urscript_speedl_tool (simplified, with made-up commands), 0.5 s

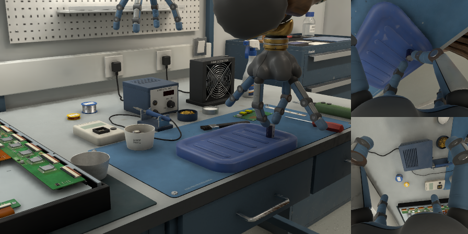R -95 78 1396, 0 100 0, -24 0 -97, 195, tips 0 -110 179, 109 0 179, 0 109 179, -109 0 179. L 246 297 1015, 0 100 0, 76 0 65, 19, tips 0 19 179, 146 0 158, 0 -19 179, -145 0 159. Camera 1168, 0 27 96, 100 1 0

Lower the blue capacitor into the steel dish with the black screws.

right: speedl(in_tool([0.000, 0.000, 0.000, 0.00, 0.00, 0.00]), a=5)
right: rq_move(0)
right: set_thumb([0.000, 0.000, 0.000])
right: set_index([0.000, 0.000, 0.000])
right: set_middle([0.000, 0.000, 0.000])
right: set_ring([0.000, 0.000, 0.000])
left: speedl(in_tool([0.000, 0.000, 0.000, 0.00, 0.00, 0.00]), a=5)
left: rq_move(247)
left: set_thumb([0.000, -0.010, 0.000])
left: set_index([0.000, 0.000, 0.000])
left: set_middle([0.000, 0.018, 0.001])
left: set_ring([0.000, 0.000, 0.000])
